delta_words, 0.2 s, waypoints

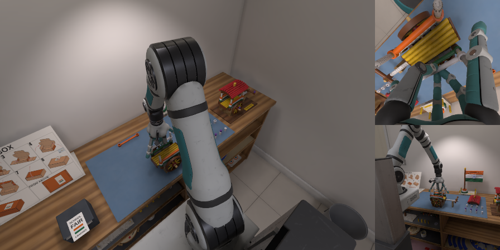R -135 740 555, 1 100 0, -65 1 76, 8, tips 0 -11 147, 98 -32 142, 7 10 146, -7 10 147, -100 -32 140. Base. Camera 887, 0 74 67, 100 0 0

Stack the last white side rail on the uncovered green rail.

R down 15 cw 1 close 1t500499500i501500500m501500500r500501500l499499500 B500500500
